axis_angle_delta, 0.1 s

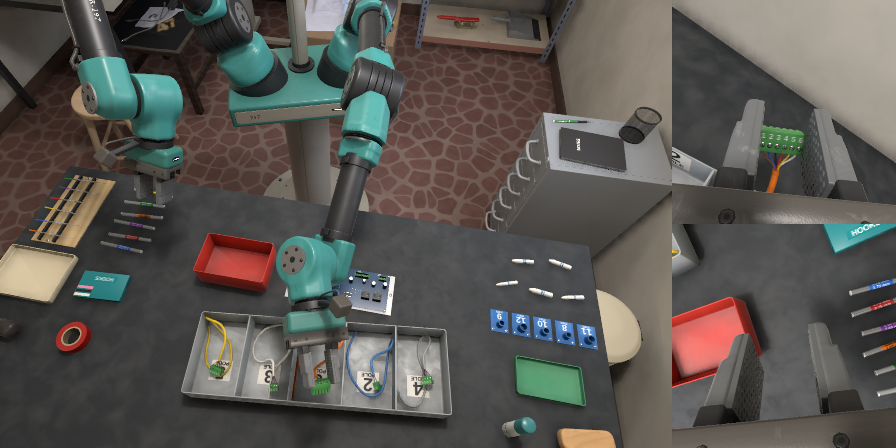R 600 -334 212, 50 -26 -83, -46 -89 0, 35. L 991 -40 197, 98 2 -21, 8 -97 25, 29. Camera 1119 -29 851, -53 6 -85, 13 99 -1

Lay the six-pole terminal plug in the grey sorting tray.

right position: 0.0 0.0 0.0; gripper: 3.6
left position: 1.0 -1.4 -3.6; rotation: 0.25 0.07 -0.96 4.7; gripper: 0.0
